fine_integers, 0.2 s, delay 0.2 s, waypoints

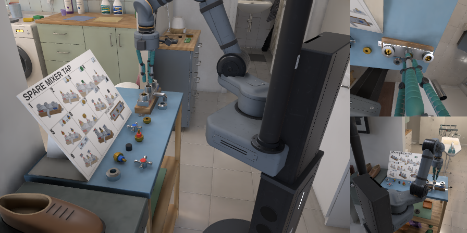R 545 60 117, 0 0 -100, 100 -4 0, 18. Base. Camera -286 796 563, 58 -64 -50, -73 -68 2
54522,5995,11701,22617,21794,35,1821,0,0,0

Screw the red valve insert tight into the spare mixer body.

49676,11713,13186,20579,23738,-2,4105,13,-17,4
